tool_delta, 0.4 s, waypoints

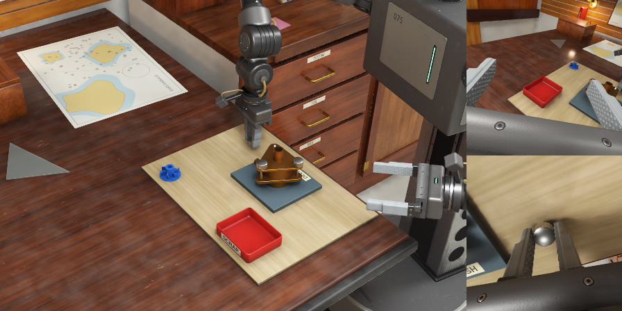R 60 1032 1392, 0 100 0, -47 0 88, 25. L 278 809 947, -96 11 27, 27 5 96, 110. Base. Camera 1065, 1 62 79, 100 -1 0

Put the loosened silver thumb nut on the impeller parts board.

R499499508500500506510 L500500500 B500500500
